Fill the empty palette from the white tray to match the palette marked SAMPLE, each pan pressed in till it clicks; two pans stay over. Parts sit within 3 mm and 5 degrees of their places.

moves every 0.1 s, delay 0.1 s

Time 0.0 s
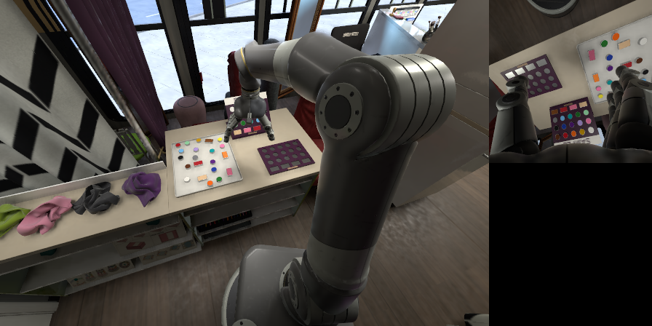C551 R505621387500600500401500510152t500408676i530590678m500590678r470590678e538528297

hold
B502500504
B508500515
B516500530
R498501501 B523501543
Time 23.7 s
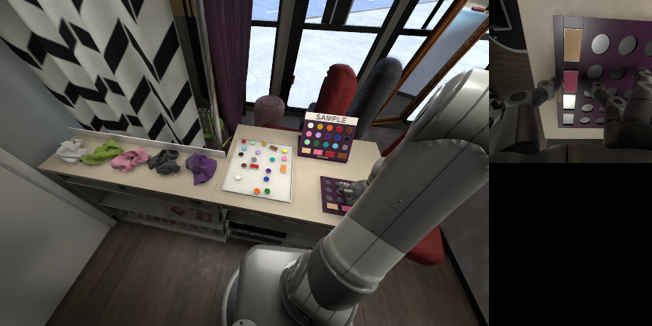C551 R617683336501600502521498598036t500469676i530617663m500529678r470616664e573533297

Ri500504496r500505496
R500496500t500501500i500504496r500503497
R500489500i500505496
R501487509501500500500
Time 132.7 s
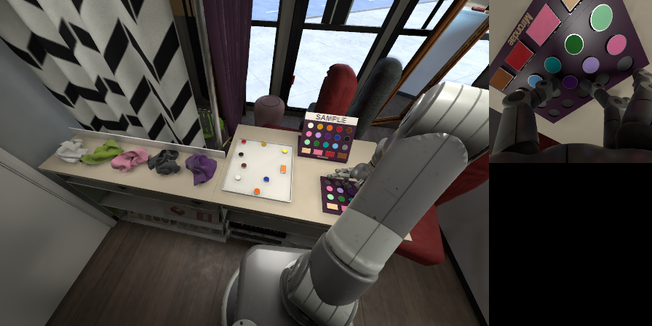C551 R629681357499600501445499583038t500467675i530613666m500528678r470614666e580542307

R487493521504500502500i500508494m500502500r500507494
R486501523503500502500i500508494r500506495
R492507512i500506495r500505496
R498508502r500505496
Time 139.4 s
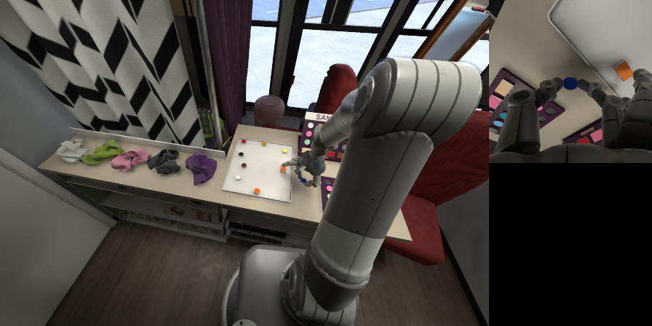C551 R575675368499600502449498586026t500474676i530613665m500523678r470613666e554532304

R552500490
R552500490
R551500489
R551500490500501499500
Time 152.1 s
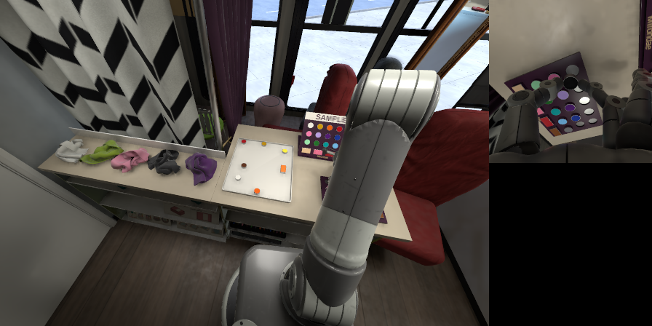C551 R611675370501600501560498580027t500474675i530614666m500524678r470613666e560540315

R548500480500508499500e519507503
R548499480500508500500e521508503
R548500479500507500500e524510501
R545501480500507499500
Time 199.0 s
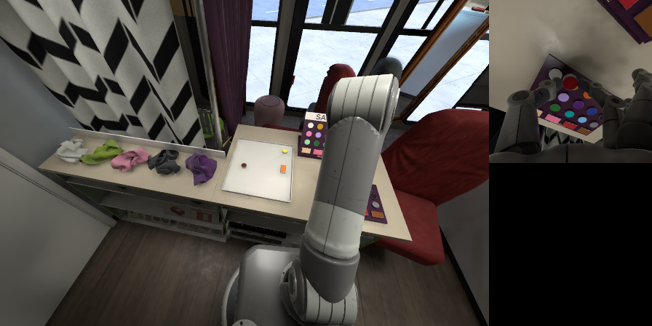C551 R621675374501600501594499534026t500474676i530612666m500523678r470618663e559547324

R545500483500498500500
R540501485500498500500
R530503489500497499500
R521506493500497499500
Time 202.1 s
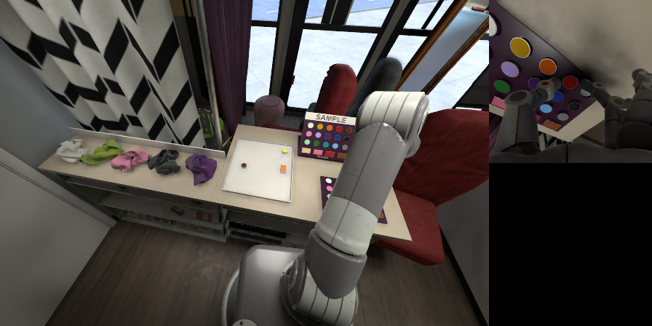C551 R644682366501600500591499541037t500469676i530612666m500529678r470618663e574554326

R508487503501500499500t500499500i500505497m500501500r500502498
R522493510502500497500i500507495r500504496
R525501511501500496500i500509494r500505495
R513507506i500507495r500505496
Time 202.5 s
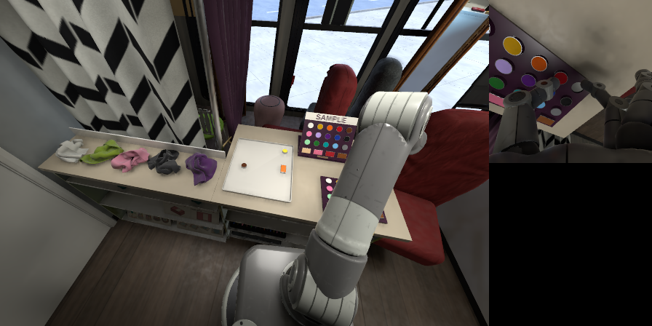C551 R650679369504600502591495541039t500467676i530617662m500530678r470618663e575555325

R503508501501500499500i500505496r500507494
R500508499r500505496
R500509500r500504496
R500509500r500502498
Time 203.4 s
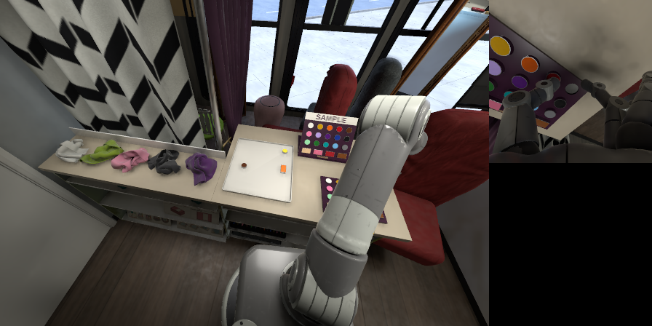C551 R652680370504600502591495541038t500468675i530624657m500530678r470624657e578557327

R489488502
R472485505500500499500
R458489508t500500499
R451496510e467486499
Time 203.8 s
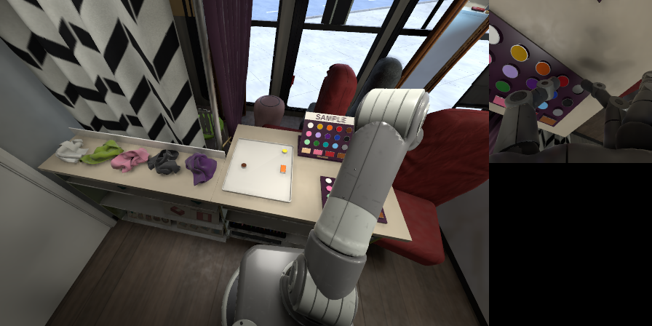C551 R644675371505600503591494541039t500468677i530624657m500530678r470624657e572553325

R448499510e467488499
R446499510499499501500e469489498
R446499510
R447501511
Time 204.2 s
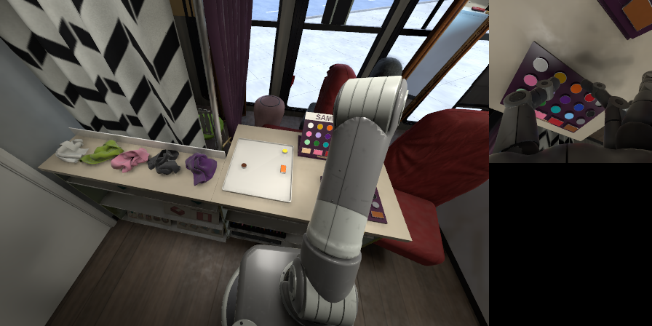C551 R618675376505600502591494541038t500468676i530624657m500530678r470624657e555546323

R447501511
R446500510
R447500510500500501500
R447500510
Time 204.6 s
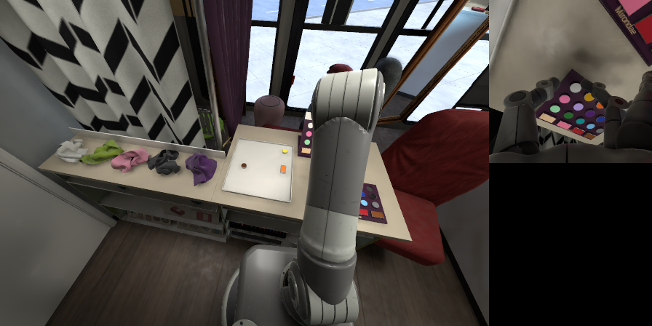C551 R597675380505600502591495541038t500468676i530624657m500530678r470624657e545543321

R447500511499500501500
R447500511
R447500510
R447500510500499501500
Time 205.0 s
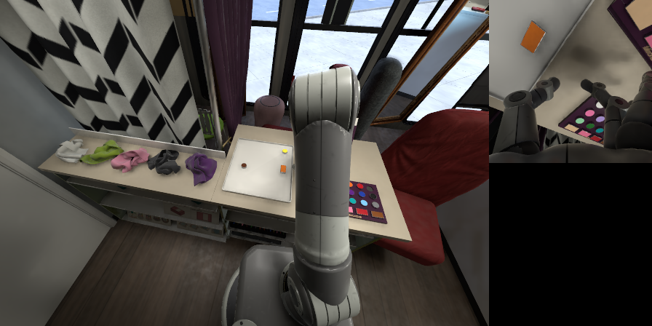C551 R570675385504600501591495541038t500468676i530624657m500530678r470624657e531542318

R447500510
R447501510
R446501510500500501500
R446500511
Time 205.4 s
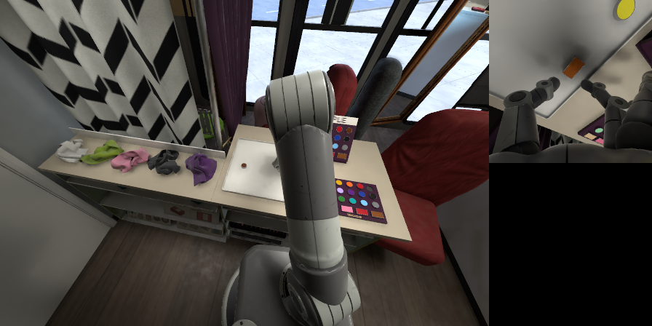C551 R550675389504600501591496542038t500468676i530624657m500530678r470624657e523542317

R447499511e475507498
R447500510499499501500e475509498
R447500510
R447500511500500501500
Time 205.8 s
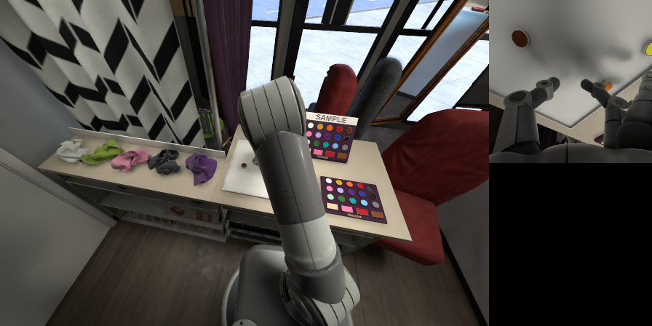C551 R526675393503600501591497542039t500468676i530624657m500530678r470624657e512545316

R450501510
R455501508
R466504507
R477508505500499501500
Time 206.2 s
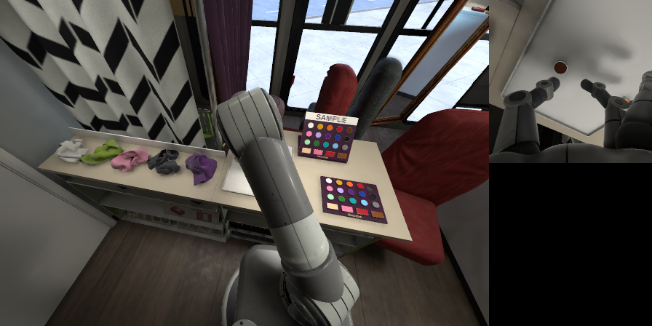C551 R505675397503600501591497542039t500468676i530624657m500530678r470624657e503549316

R488509503
R496506501
hold
hold
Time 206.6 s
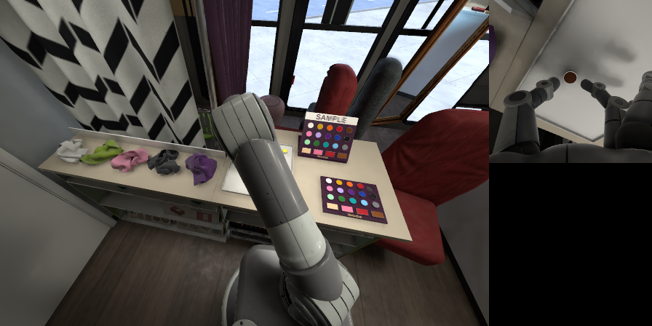C551 R500678398502600500590498543039t500468676i530624657m500530678r470624657e500553317

R500500500
hold
hold
R501507500
R501513501
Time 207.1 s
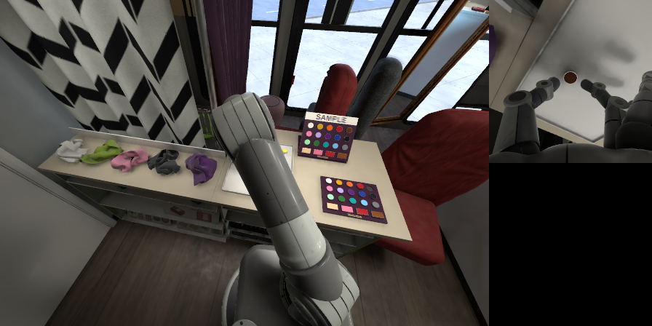C551 R500679399502600501590498543039t500468676i530624657m500530678r470624657e500553317

R500513501
R500509500
R501505499
hold
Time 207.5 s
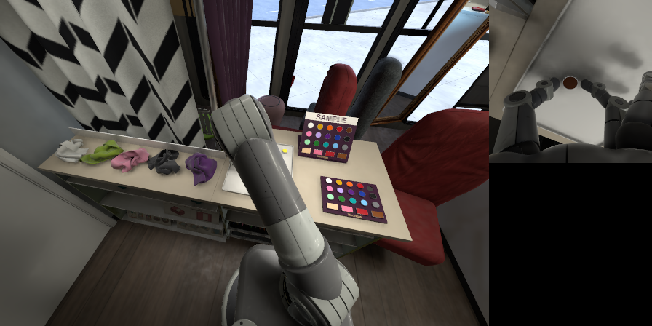C551 R500684399502600500590498543039t500468676i530624657m500530678r470624657e499555319

R500500500
hold
Rt500504500m500496500
Rt500508500m500493500
Rt500502499i500498502m500496499r500498502
Rt500502500i500501500m500498500r500501499
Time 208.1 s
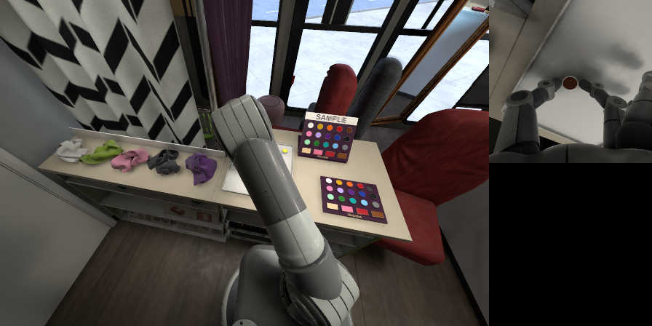C551 R500684399502600501590498543030t500472676i530624657m500525678r470624657e499555320

Rt500504500m500496500
Rt500504501r500501499
Rt500501500m500500501
Rt500501499i500499501m500497499r500498502
R500499500i500497502r500494505
R500491500t500503499i500496503m500494498r500494505
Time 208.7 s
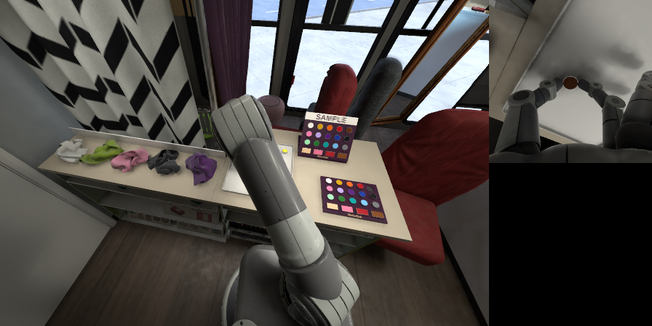C551 R500684399502600501590498543028t500473676i530624658m500524679r470625657e499555320

R503482500i500497503m500495499r500495504
R515480497i500494505r500494504
R529482493i500494505m500496499r500495504
R542489490i500497503r500496503
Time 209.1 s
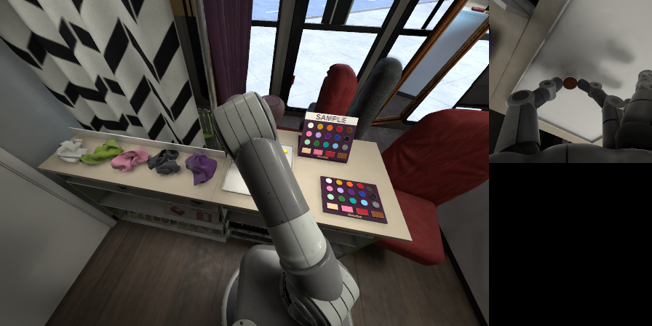C551 R503678398502600501590498543026t500473676i530619662m500523678r470618663e502552317

R549495489
R551499489i500501499
R551500488i500502498r500499501
R551500488500501500500
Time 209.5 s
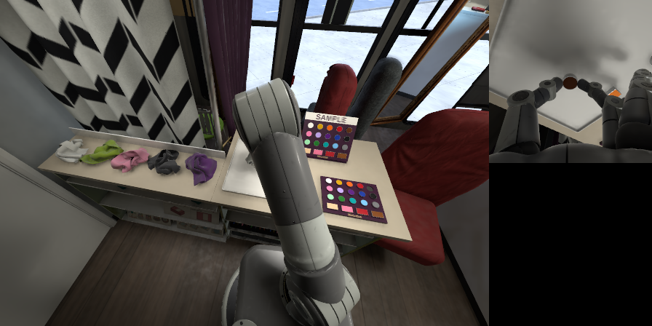C551 R523675394501600501590498543026t500474676i530615665m500523678r470614666e511545315

R551499488
R551500488e519495502
R551500489
R551500489
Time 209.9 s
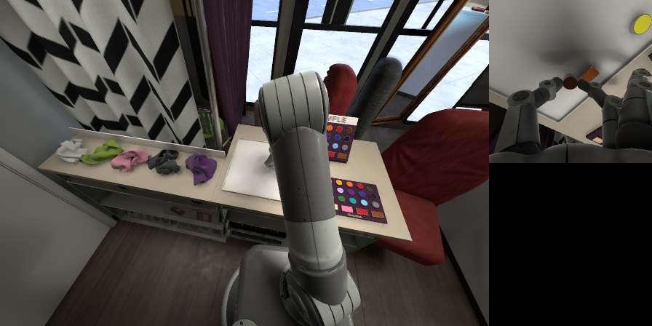C551 R548675388501600501591499542026t500474676i530614666m500523678r470613666e524542316

R551500488
R551500488
R551499488
R551499488
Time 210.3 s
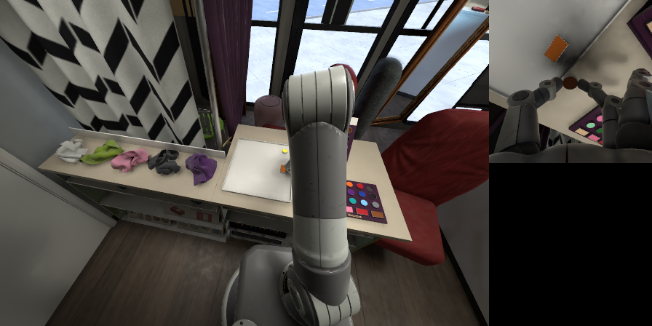C551 R571675383501600501591499542026t500474676i530613666m500523678r470613666e534541318

R551500488
R551500489
R551500489
R551500488
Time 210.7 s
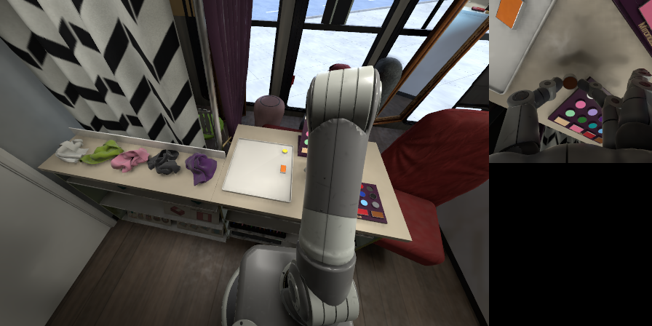C551 R591675378501600501591499542026t500474676i530613666m500523678r470613666e543541319

R552500488
R551500488
R551500488
R551500488e525511506
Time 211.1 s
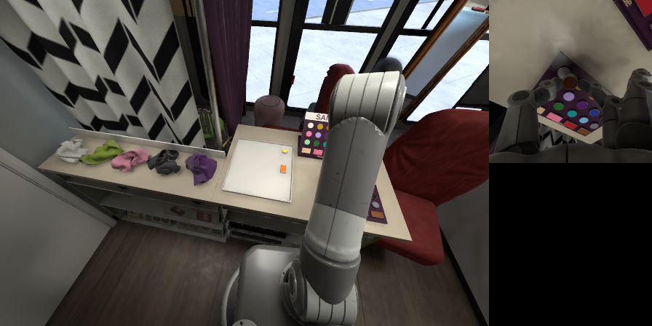C551 R614675373501600501591499542026t500474676i530613666m500523678r470613666e555544321

R551500488
R551500489
R550500488
R546500489
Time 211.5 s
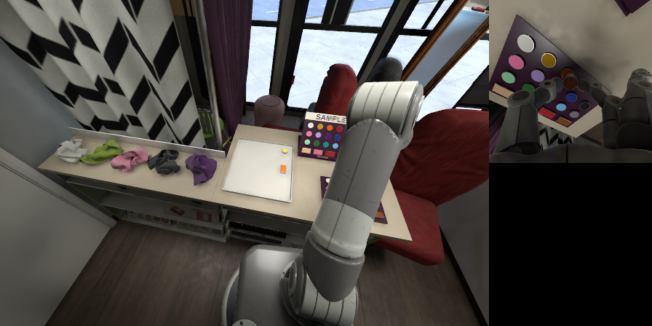C551 R636675368501600501591499542026t500474676i530613666m500523678r470613666e567549324

R539501491
R529504494
R520506496
R510507498500501499500
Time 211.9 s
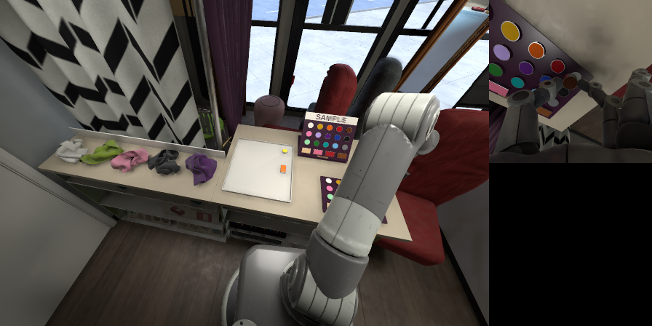C551 R654676364501600501591499542026t500474676i530613666m500523678r470613666e578555324

R503506499
R500504500
R500502500
hold
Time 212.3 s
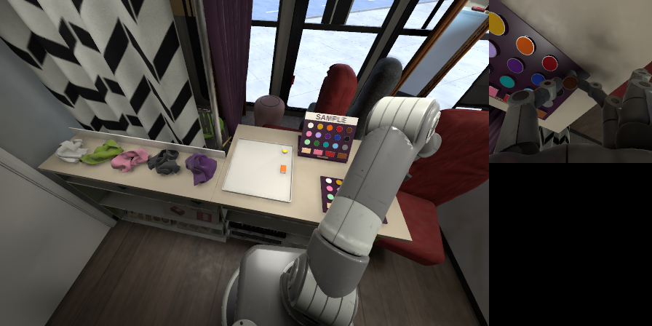C551 R657678363502600500591498541026t500474676i530613666m500523678r470613666e581557325

hold
hold
R499505500
R499509500
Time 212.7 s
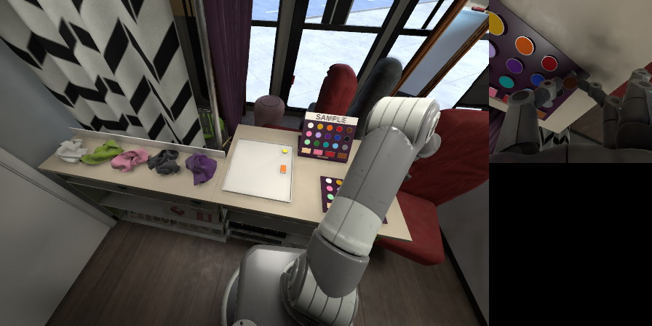C551 R657679363502600501591498541026t500474676i530613666m500523678r470613666e581557325

R500509500
R501507500
hold
hold
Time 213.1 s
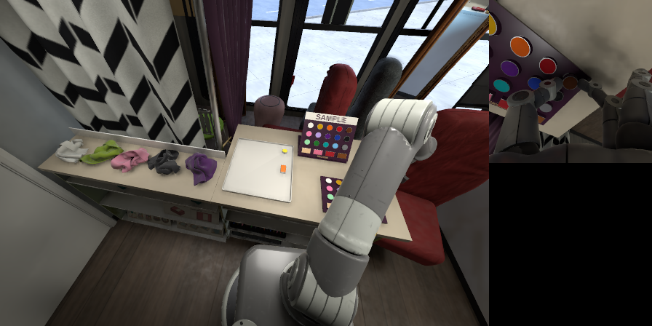C551 R657682363502600500591498541026t500474676i530613667m500523678r470613666e582559326

Rt500502500i500503497m500497499
Rt500501500i500501499m500499500
Rt500499500i500501500m500501500
Rt500497500m500502500
Rt500496500m500503500
Rt500495500i500501500m500504500
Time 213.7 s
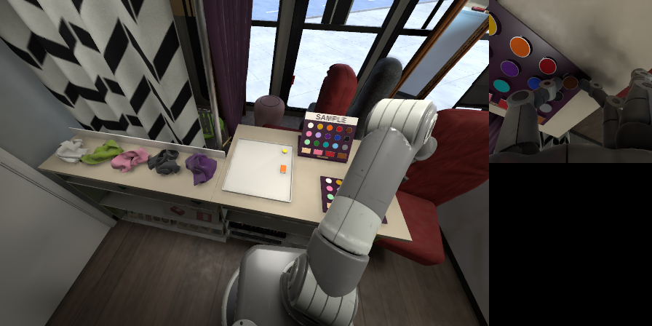C551 R657682363502600500591498541029t500473676i530613667m500525678r470613666e582559326

Rt500494500i500506495m500505500r500505496
Rt500494500i500508494r500508493
Rt500494501i500505495r500509493
Ri500509492r500507494
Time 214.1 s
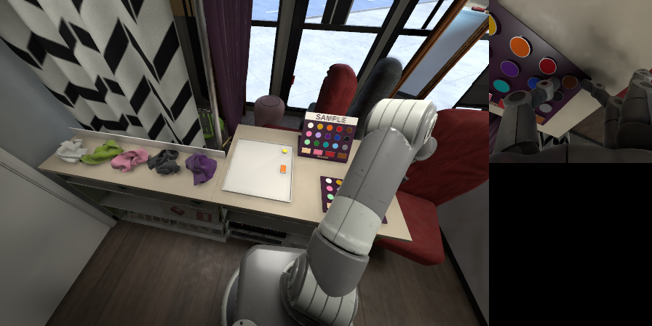C551 R656682363502600500591498541040t500467675i530617664m500530678r470620661e582559326

R500499500i500508493
R500493500r500501499
R502487501t500499500i500503497r500505496
R514490507501499498500t500503500i500505496r500505496
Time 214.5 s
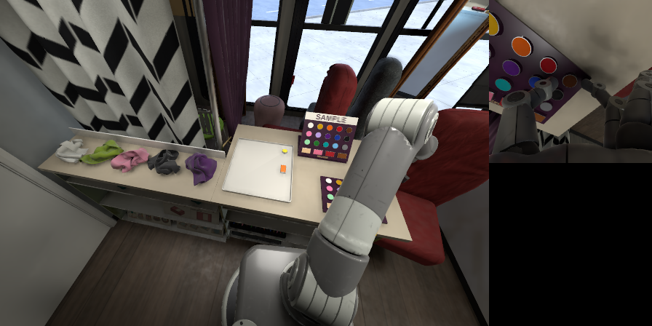C551 R657680363502600501591498541043t500464676i530621660m500530678r470622659e581558325

R526497512502499496500
R520505509i500505496
R507508503i500504496
R500508500i500502498
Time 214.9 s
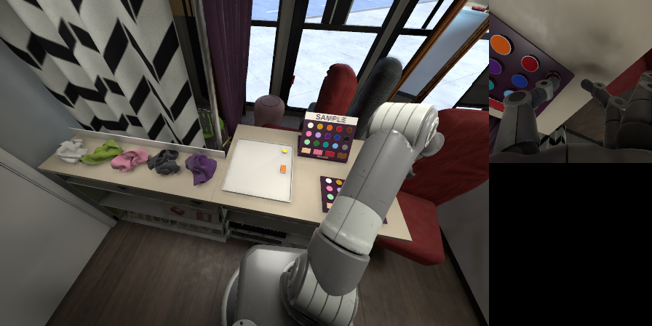C551 R664680367505600502591495542040t500467676i530624658m500530678r470624658e585562327

R500510500t500501500i500501499
R500510500t500501500
hold
hold
hold
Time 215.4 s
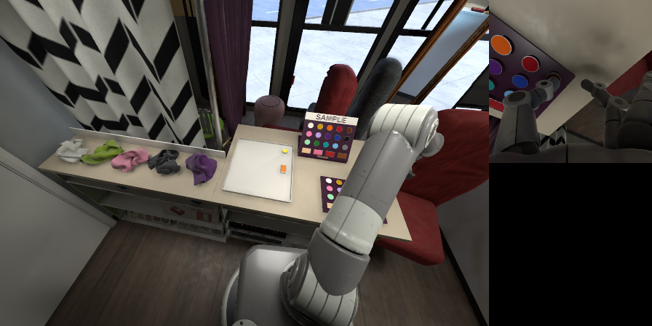C551 R664680367504600502591496542039t500468675i530625657m500530678r470623658e586562327

R501500501t500491501m500509500
R499490501t500480501m500517500
R492477500t500470500m500524500
R482467499t500480499
R470468500500500500500t500490499
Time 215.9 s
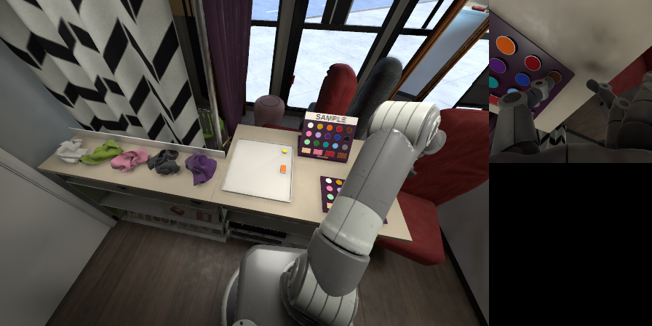C551 R662673367505600502591494542078t500447676i530625657m500549679r470623658e580556324

R461473499499500501500
R455476500499500502500
R453478499
R454479499e468479487
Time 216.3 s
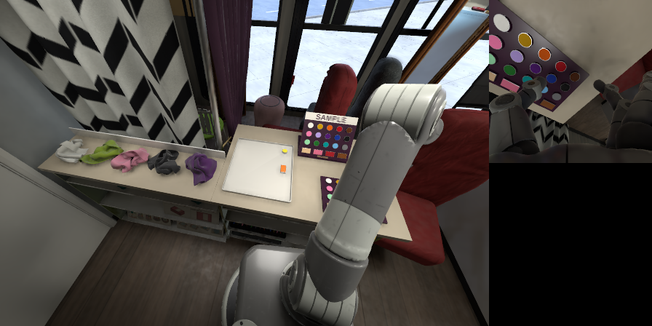C551 R644662367504600503591495542090t500442676i530625657m500555679r470623658e567544317

R454479500498500502500
R453478500
R453478499
R453479499499500502500
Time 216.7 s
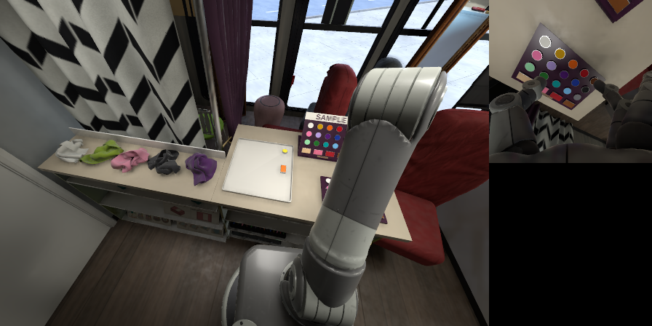C551 R624652366503600502591496542090t500442676i530625657m500555679r470623658e553535308

R454479499
R459481500498500502500
R464484499
R472488500
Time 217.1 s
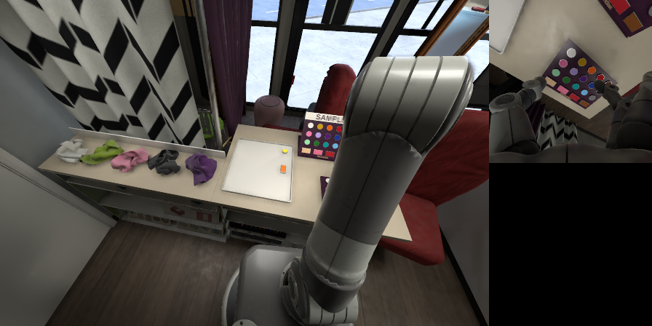C551 R607644366502600501591498542090t500442676i530625657m500555679r470623658e547530300

R480490500499500502500
R488494500
R495498500
hold
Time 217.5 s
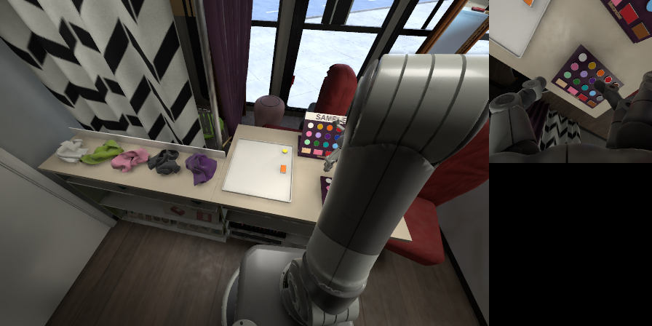C551 R597640366500600500591500542090t500442676i530625657m500555679r470623658e545527294

R499500500
hold
hold
hold
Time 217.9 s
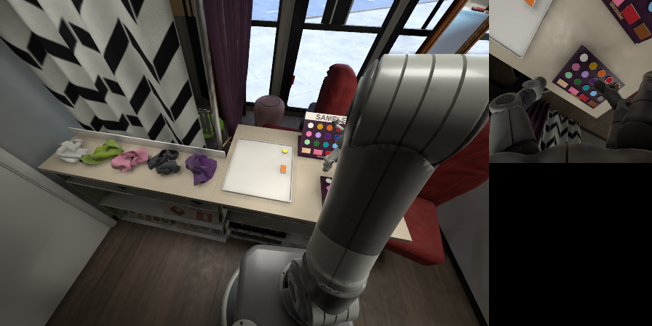C551 R597640366500600500591500542090t500442676i530625657m500555679r470623658e545527294

hold
hold
hold
hold
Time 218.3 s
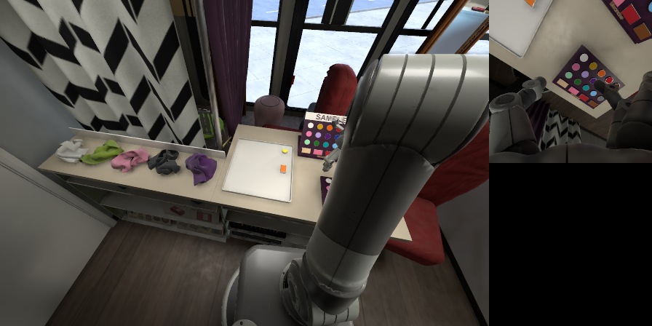C551 R597640366500600500591500542090t500442676i530625657m500555679r470623658e545527294

done
